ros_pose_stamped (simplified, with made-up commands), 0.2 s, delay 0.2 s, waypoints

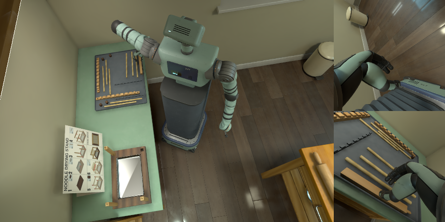R -170 -479 867, 11 11 -99, 42 -90 -5, 25, tips 12 20 104, 18 58 105, 3 59 105. L 38 354 556, 5 -40 -92, 79 -55 28, 30, tips 13 -18 104, 17 -61 105, 3 -60 105. Base. Camera 754 250 2300, -36 -21 -91, -38 92 -6
right_pose: {position: {x: -0.1696, y: -0.4786, z: 0.8672}, orientation: {x: -0.974, y: -0.215, z: -0.065, w: 0.041}}
right_gripper: {position: 0.0254}
right_thumb: {thumb_x: 0.0123, thumb_y: 0.0204, thumb_z: 0.1041}
right_index: {index_x: 0.0178, index_y: 0.0582, index_z: 0.1052}
right_middle: {middle_x: 0.0034, middle_y: 0.0586, middle_z: 0.1054}
left_pose: {position: {x: 0.0384, y: 0.3537, z: 0.5556}, orientation: {x: 0.877, y: 0.435, z: -0.067, w: 0.195}}
left_gripper: {position: 0.0300}
left_thumb: {thumb_x: 0.0128, thumb_y: -0.0180, thumb_z: 0.1042}
left_index: {index_x: 0.0173, index_y: -0.0610, index_z: 0.1053}
left_middle: {middle_x: 0.0030, middle_y: -0.0602, middle_z: 0.1051}
base: {forward: 0.0000, left: 0.0000, turn_left: 0.000}

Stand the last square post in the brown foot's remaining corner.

right_pose: {position: {x: -0.1841, y: -0.4852, z: 0.8635}, orientation: {x: -0.966, y: -0.258, z: -0.006, w: 0.005}}
right_gripper: {position: 0.0255}
right_thumb: {thumb_x: 0.0125, thumb_y: 0.0202, thumb_z: 0.1040}
left_pose: {position: {x: 0.0386, y: 0.3535, z: 0.5555}, orientation: {x: 0.877, y: 0.435, z: -0.068, w: 0.194}}
left_gripper: {position: 0.0297}
left_thumb: {thumb_x: 0.0130, thumb_y: -0.0184, thumb_z: 0.1042}
base: {forward: 0.0001, left: 0.0000, turn_left: 0.000}
